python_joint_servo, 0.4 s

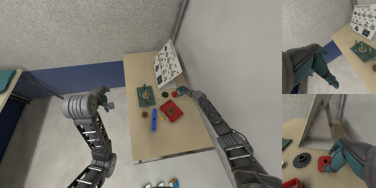R joints 17 39 -20 59 77 -32 -3, 593 -422 36, 13 47 -87, 97 -26 0, 29, tips 15 16 125, 15 77 125, 6 43 74, -10 40 66. L joints 16 -10 -15 134 -16 -115 3, 451 140 380, 0 0 -100, -100 0 0, 96, tips 15 12 123, 21 -106 124, 4 -106 125, -13 -107 122. Torso joints 552. Base. Head -9 63. Camera 223 -9 846, 45 -7 -89, -15 -99 0
right.servo_j([0.293, 0.678, -0.349, 1.028, 1.348, -0.555, -0.049])
right.gripper.move(0.029)
right.move_thumb(0.015, 0.016, 0.125)
right.move_index(0.015, 0.077, 0.125)
right.move_middle(0.006, 0.043, 0.074)
right.move_ring(-0.010, 0.040, 0.066)
left.servo_j([0.282, -0.176, -0.254, 2.344, -0.277, -2.010, 0.061])
left.gripper.move(0.096)
left.move_thumb(0.015, 0.012, 0.123)
left.move_index(0.021, -0.106, 0.124)
left.move_middle(0.004, -0.106, 0.125)
left.move_ring(-0.013, -0.107, 0.122)
torso.move(0.552)
base.move(0.000, 0.000, 0.000)
head.move(-0.150, 1.098)

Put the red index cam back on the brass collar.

right.servo_j([0.300, 0.659, -0.354, 1.006, 1.347, -0.544, -0.063])
right.gripper.move(0.024)
right.move_thumb(0.015, 0.019, 0.125)
right.move_index(0.015, 0.074, 0.125)
head.move(-0.150, 1.097)
